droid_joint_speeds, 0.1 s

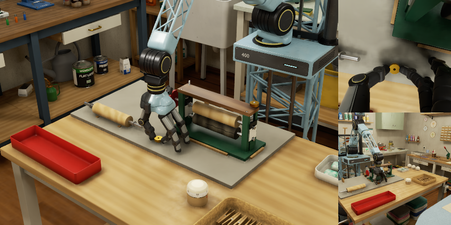R joints 13 43 12 96 -12 42 -92, 763 -57 37, 0 0 -100, -12 99 0, 22, tips 0 -24 175, 30 95 176, 0 21 178, -30 95 176. Torso joints 491. Base. Camera 1923 916 936, -69 -55 -47, -61 79 -2

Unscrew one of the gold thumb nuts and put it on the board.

[0.00, 0.00, 0.00, 0.00, 0.00, 0.00, 0.00, 0.85, 0.000, -0.020, 0.005, 0.000, 0.000, 0.000, 0.000, 0.036, 0.005, 0.000, 0.000, 0.000, 0.000, 0.000, 0.000, 0.00]
